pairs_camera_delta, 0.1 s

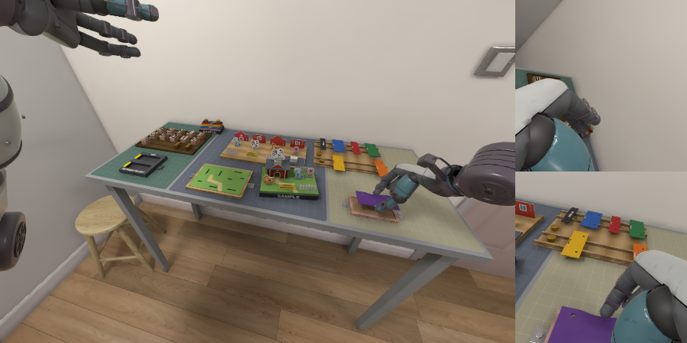R 360 81 555, -35 68 65, 36 -54 76, 31, tips 22 23 153, 22 94 154, 9 54 87. L -227 -266 355, 72 -25 65, 69 13 -71, 119, tips 21 14 152, 30 -130 154, 6 -130 154. Base. Camera 455, 0 -79 -62

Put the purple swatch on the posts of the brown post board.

R: position x=+0 y=+3 z=+2 rotation rx=+0.0 ry=+0.1 rz=+0.0 grip=-15 thumb thumb_x=+0 thumb_y=+3 thumb_z=-1 index index_x=+0 index_y=-2 index_z=+0 middle middle_x=+0 middle_y=+0 middle_z=+1 | L: position x=+0 y=+0 z=-1 | base forward=+0 left=+0 turn_left=+0.0
